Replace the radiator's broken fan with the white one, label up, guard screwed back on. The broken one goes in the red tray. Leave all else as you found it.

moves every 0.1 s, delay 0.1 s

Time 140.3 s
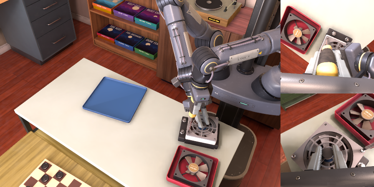C545 R568723419531577444413500452024e531622503 L550687411500600500474500597030e625621436

L501499502500443500500
L501499501500443500500
L501499501500445500500
L500499501500444500500
L500499500500444500500
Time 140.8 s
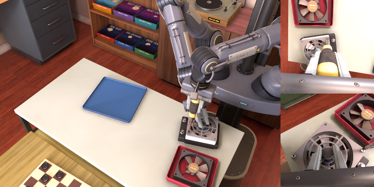C545 R568723419531577444413500451024e531622503 L550687411500600500408500539030e623621440

L501499500500444500500
L501499500500444500500
L501499500500443500500
L501499500500443500500
L501499500500444500500e492502514
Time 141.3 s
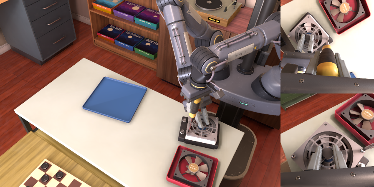C545 R568723419531577444413500452024e531622503 L550687411500600500424500435030e619621446

L501500501499448500500
L501502501499467500500
L501505500500491500500
L501504500500520500500
L503502500500542501500
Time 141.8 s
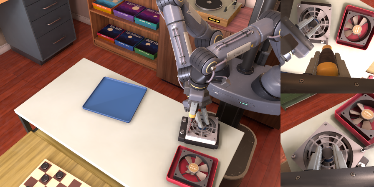C545 R568723419531577444413500451024e531621503 L549688411500600500469500405030e617622450

L503501500500554501500
L502501500500557500500
L502501500500558500500
L502501500500558500500
L502501500500558500500
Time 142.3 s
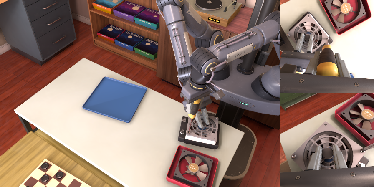C545 R568723419531577444413500451024e531622503 L550688411500600500409500459030e620621445

L502501501499557500500
L502501499500557500500
L502501499500557500500
L502501499500557500500
L503501500499558501500
